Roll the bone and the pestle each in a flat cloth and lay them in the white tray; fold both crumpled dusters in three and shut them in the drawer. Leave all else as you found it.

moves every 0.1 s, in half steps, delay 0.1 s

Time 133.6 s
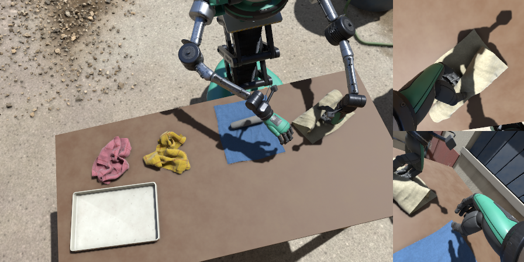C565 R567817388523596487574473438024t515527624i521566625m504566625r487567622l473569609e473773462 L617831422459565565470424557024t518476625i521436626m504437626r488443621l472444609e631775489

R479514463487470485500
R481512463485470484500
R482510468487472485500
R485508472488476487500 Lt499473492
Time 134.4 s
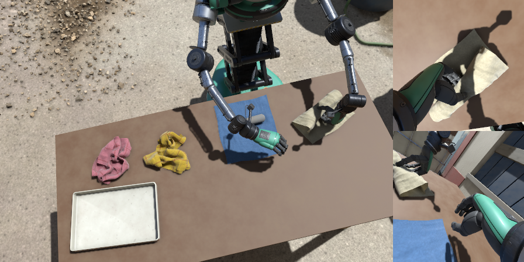C565 R561821377544589484583454469024t515527624i521566625m504566625r487567622l473569609e482782464 L617831422459565565470424557025t518477625i521436626m504438626r488443621l472444609e631775489

hold
Lt499474492
hold
Lt500469490i499517494m500510496
L500502502t500468490i499518494
L500498502t500467489
L500492502
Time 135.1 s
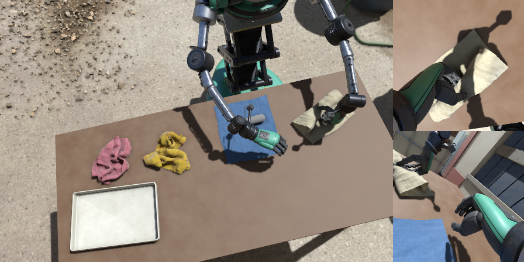C565 R561821377544588484583453469024t515527624i521566625m504566625r487567622l473569609e482783464 L617831422459564565470424557024t518476625i521436626m504437626r488443621l472444609e631775489

L500486500t500471491i499517494m501510496
L500480500t499476493i499515495m501509496
L502476500
L502474500
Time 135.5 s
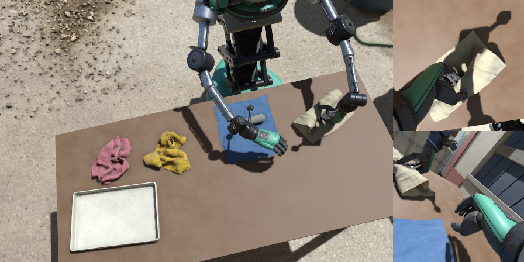C565 R561821377544589484583453469024t515527624i521566625m504566625r487567622l473569609e482782464 L617828422459564565470423557025t518476625i521436627m504437627r488442621l472444609e632775490

L500476500t500473492i499516495
R500500500 L500476500t500470491i499518494m500511496
L500476502t500468490i499519494
L500476500m501511496
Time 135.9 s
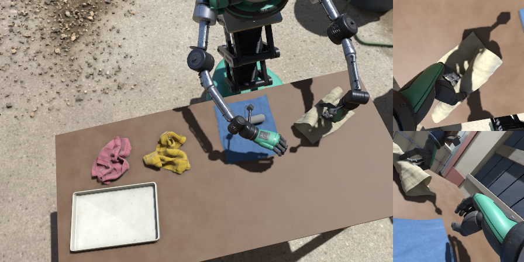C565 R561821377544589484583454469024t515527624i521566625m504566625r487567622l473569609e482782464 L617823422459564565470424557024t518476625i520436627m503437626r488442621l472444609e633773490

L500478500
L500480500502500500500i500520493
L500484500t500470490l501501500
L500490500i500519493
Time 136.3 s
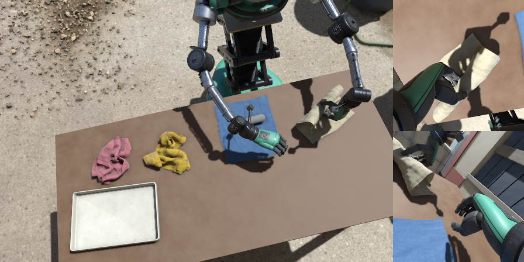C565 R561821377544589484583453469024t515527624i521566625m504566625r487567622l473569609e483782464 L617819422459564565470423556024t518475625i521435627m504436627r488442621l472444609e633772489

Lt500471491i499519494
L500498502
hold
hold
